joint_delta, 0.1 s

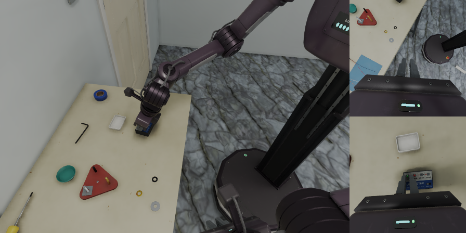R joints 15 25 -9 78 -31 -77 -88, 552 -369 43, 20 -32 -93, -82 -57 2, 9. L joints 99 13 -134 53 -38 57 40, 617 73 217, -18 -46 -87, -93 36 0, 10. Torso joints 855. Camera 759 113 698, -40 -51 -76, -80 60 1

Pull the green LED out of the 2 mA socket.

R521449596457432480464501 L500500500499500500500500
